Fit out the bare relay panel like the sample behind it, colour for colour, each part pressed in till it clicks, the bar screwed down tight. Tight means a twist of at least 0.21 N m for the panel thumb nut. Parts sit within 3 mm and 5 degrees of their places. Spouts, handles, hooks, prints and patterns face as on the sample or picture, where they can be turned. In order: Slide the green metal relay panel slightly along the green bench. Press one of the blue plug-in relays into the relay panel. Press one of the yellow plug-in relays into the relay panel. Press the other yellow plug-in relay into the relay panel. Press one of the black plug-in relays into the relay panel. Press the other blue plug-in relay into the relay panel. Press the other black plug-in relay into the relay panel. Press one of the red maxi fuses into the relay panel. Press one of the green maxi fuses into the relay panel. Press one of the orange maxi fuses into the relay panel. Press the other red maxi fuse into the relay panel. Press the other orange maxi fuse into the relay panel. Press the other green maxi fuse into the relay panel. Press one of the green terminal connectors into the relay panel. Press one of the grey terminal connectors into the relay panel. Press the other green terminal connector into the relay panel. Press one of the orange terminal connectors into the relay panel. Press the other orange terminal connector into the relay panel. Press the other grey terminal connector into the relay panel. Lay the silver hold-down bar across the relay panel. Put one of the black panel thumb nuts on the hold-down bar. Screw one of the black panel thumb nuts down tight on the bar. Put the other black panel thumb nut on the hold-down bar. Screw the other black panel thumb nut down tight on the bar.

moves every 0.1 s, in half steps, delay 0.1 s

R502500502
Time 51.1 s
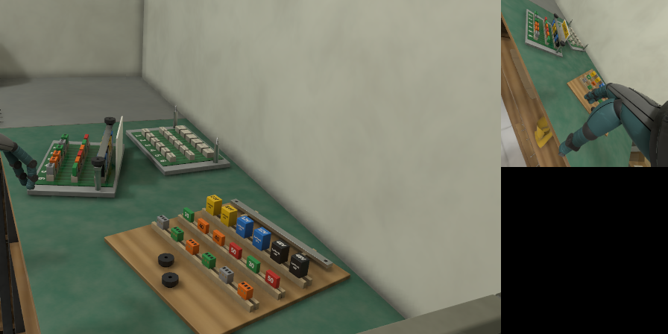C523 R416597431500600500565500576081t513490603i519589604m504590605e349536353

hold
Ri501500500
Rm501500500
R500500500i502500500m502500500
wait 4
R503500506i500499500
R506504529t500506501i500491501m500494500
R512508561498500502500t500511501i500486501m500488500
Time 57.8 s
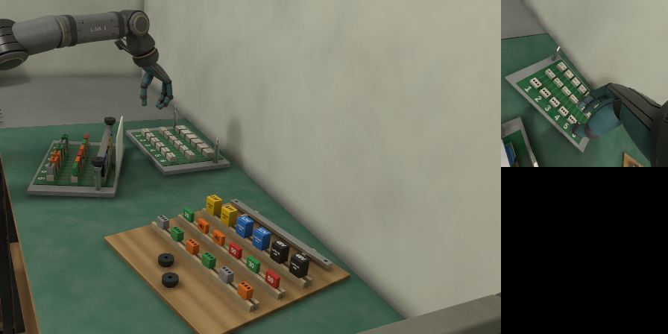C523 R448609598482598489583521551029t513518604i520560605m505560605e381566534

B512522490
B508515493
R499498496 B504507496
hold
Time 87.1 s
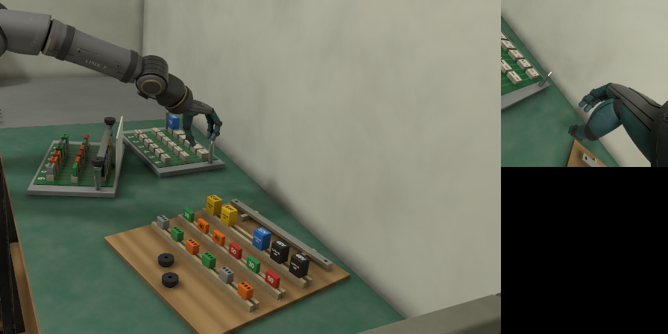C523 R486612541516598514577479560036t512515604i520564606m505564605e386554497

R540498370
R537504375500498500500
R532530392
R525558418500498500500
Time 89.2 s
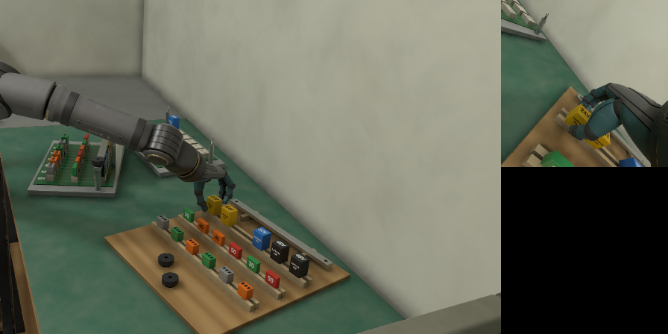C523 R495635513516598513575479562032t513517604i520561606m505562605e394576487

Rt500504500i500494500m500495500
Rt500504500i500494500m500495500
Ri500494500m500495500
Rt500504500i500494500m500495500
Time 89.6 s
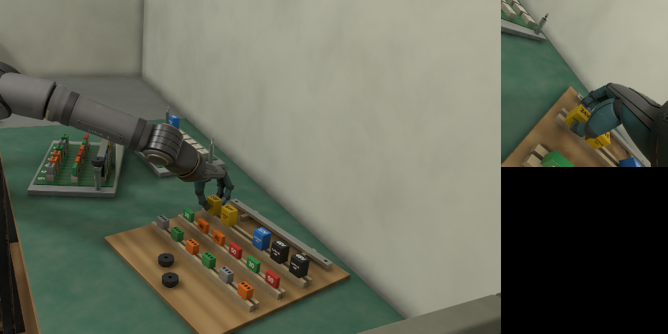C523 R495635513516598513575479562021t513521604i520554606m505556605e394576487

Rt500499500i500499500m500495500
Rt500501500i500497499m500499500
Rt501506499i500496499m500498499
Rt501511497i499494498m500497498
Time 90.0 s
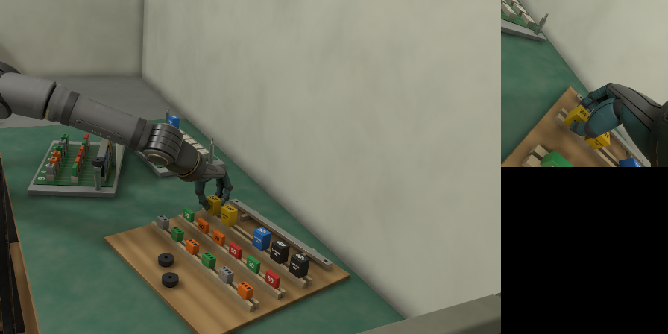C523 R495635513516598513575479562020t513521605i520553606m505554606e394576487

Rt501512497i499494498m500496498
Rt501512497i499493498m500495498
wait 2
R499468504i499493498
R498438511
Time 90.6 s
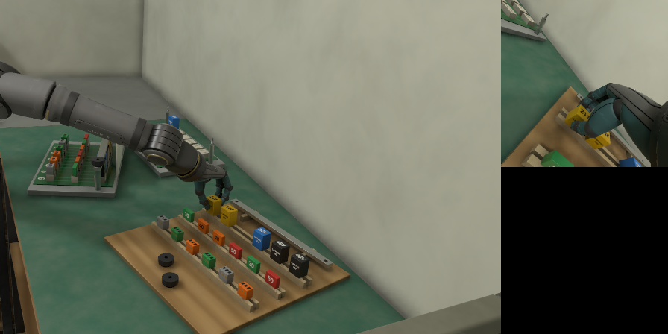C523 R495635513516598513575479562018t513522604i520552606m505553605e394576487

R491412536
R480410567
R472428599500502500500
R466450619500504500500
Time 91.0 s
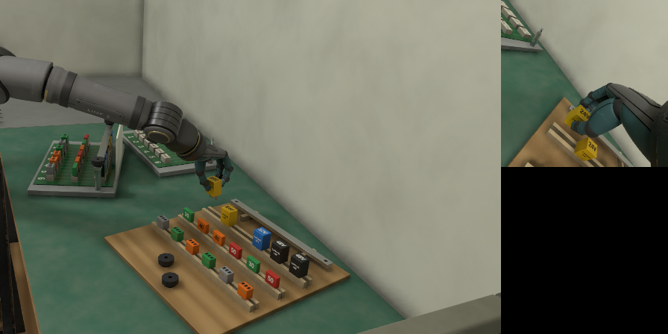C523 R493622520516598513575479562018t513522604i520552606m505553605e391565490

R464472629
R462482632500504500500
R462486633500504500500
R462486632500506500500
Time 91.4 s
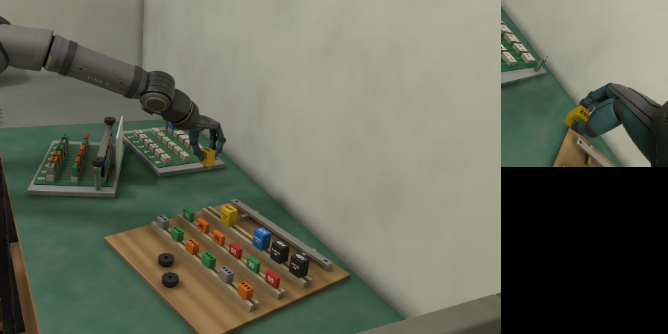C523 R487616542516598513577479561018t513522604i520552606m505553605e388555499

R462486633
R462486632500504500500
R462486632500504500500
R462486632500506500500
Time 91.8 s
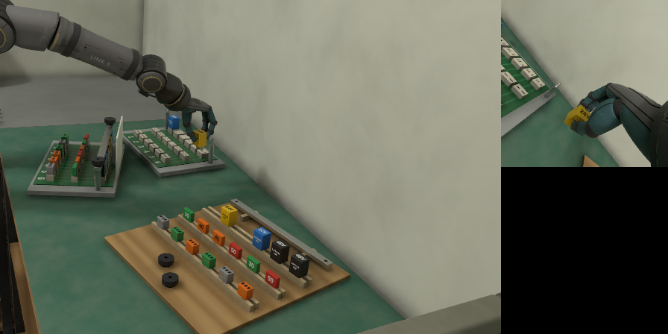C523 R480614565517598512578479558018t513522604i520552606m505553605e385550513

R462484633502506500500
R462484633500506500500
R462484633
R462486632500504500500
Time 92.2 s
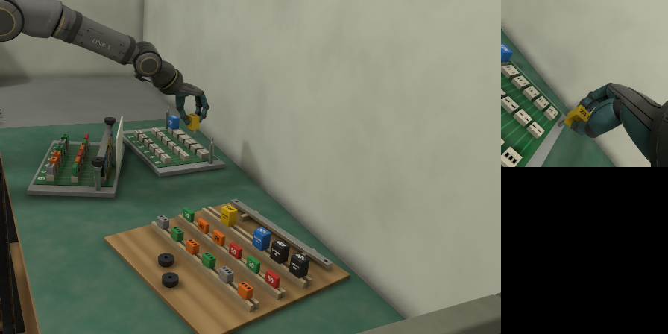C523 R474612587517598512581479556018t513522604i520552606m505553605e381550529

R462486632500504500500
R462490632500506500500
R462502632
R465520623502504498500
